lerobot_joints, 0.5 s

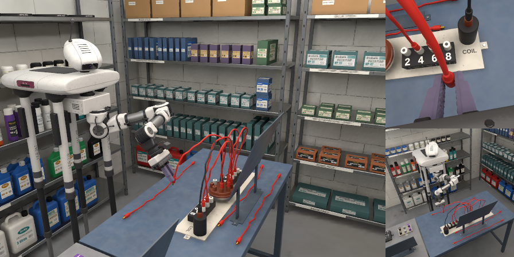R joints -32 104 88 107 -69 -82 -84, 807 -176 201, 58 5 -81, 9 -100 1, 15. Torso joints 676. Base. Camera 1472 -1234 835, -45 84 -31, 88 47 -1
{"j1.pos": -31.9, "j2.pos": 104.5, "j3.pos": 87.8, "j4.pos": 107.3, "j5.pos": -69.2, "j6.pos": -82.3, "j7.pos": -83.6, "grip.pos": 14, "t1.pos": 676.5, "forward.pos": 0.0, "left.pos": 0.0, "turn_left.pos": 0.0}

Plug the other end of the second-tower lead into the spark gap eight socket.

{"j1.pos": -30.9, "j2.pos": 97.2, "j3.pos": 97.6, "j4.pos": 98.3, "j5.pos": -51.4, "j6.pos": -67.2, "j7.pos": -78.4, "grip.pos": 0, "t1.pos": 674.6, "forward.pos": 0.0, "left.pos": 0.0, "turn_left.pos": 0.0}
